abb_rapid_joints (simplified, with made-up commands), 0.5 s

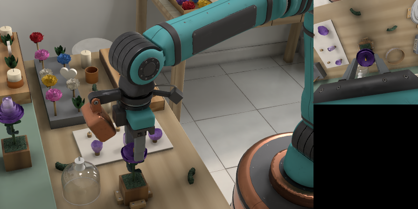R joints -30 14 83 0 83 14, 707 367 155, 0 0 -100, -27 96 0, 49. Camera 765 1137 835, -11 -80 -59, -99 10 5
MoveAbsJ [-29.6,14.3,82.7,-0.1,82.9,14.0], v10, fine, tool0;
g_MoveTo 49.4;

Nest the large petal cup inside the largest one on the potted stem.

MoveAbsJ [-29.6,14.3,82.7,-0.1,83.0,14.0], v10, fine, tool0;
g_MoveTo 59.4;
